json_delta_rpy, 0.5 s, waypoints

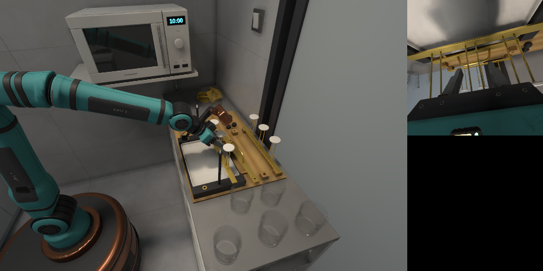R 786 -236 897, 68 -19 -71, 27 96 0, 58. Base. Camera 421 -724 1420, 39 67 -63, 85 -52 -3

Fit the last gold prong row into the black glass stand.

{"arm": {"position": {"x": -18.3, "y": 4.2, "z": 58.2}}, "base": {"forward": 0.0, "left": -0.1, "turn_left": 0.0}}
